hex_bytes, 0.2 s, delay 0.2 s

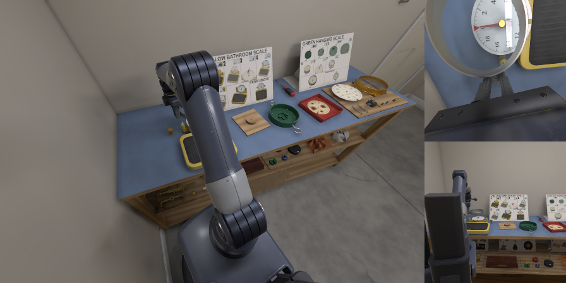R -176 560 608, 1 100 0, 51 -1 -86, 22. Base. Camera 675, 0 79 61, 100 0 0

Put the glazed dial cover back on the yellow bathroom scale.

81E82988C7F57FF846E91800800800
